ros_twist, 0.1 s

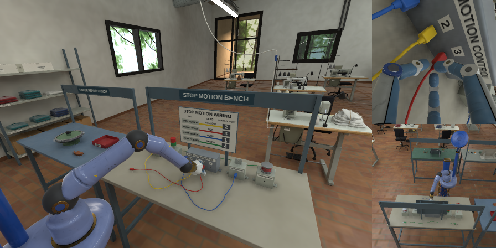R 704 -315 904, 79 -6 -61, 25 -88 41, 15, tips 0 -18 145, 9 4 142, -17 9 146. Base. Camera -165 -641 1604, 83 41 -37, 42 -91 -5

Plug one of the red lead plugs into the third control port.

twist: {linear: {x: 0.000, y: 0.000, z: 0.000}, angular: {x: 0.00, y: 0.00, z: 0.00}}
gripper: {position: 0.025}
thumb: {thumb_x: 0.000, thumb_y: 0.000, thumb_z: 0.000}
index: {index_x: 0.019, index_y: 0.008, index_z: -0.002}
middle: {middle_x: 0.000, middle_y: 0.000, middle_z: 0.000}
cmd_vel: {linear: {x: 0.000, y: 0.000}, angular: {z: 0.00}}
